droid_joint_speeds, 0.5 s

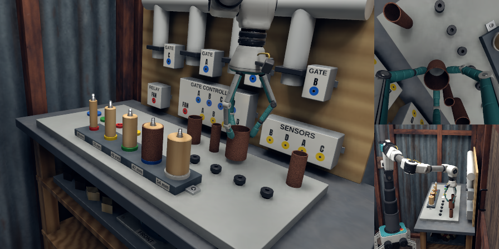R joints 58 80 -69 96 83 -80 -78, 472 -589 955, 0 0 -100, -5 100 0, 48, tips 0 -30 199, 26 15 199, -27 15 199. Torso joints 467. Base. Camera -221 -640 1196, 91 24 -32, 28 -96 7

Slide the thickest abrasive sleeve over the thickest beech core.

[0.06, 0.43, 0.13, 0.70, 0.18, -0.14, 0.30, 0.81, 0.000, 0.000, 0.000, 0.000, 0.000, 0.000, 0.000, 0.000, 0.000, 0.000, 0.000, 0.000, 0.000]
